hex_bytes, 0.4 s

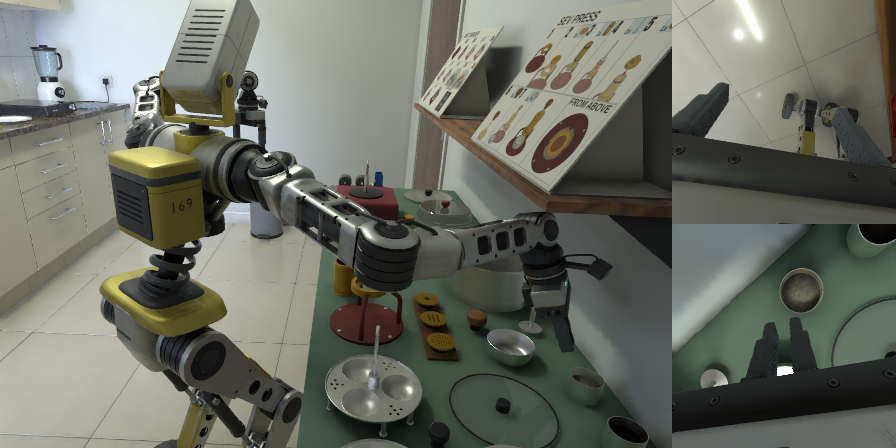R 420 454 658, 37 91 -20, -48 0 -88, 14. L -274 299 1470, 0 100 0, 77 0 -63, 110. Base. Camera 534, 1 36 93, 100 -4 0

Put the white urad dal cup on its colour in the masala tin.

97B92D9137C479C873DF0800800800800800800000800800800
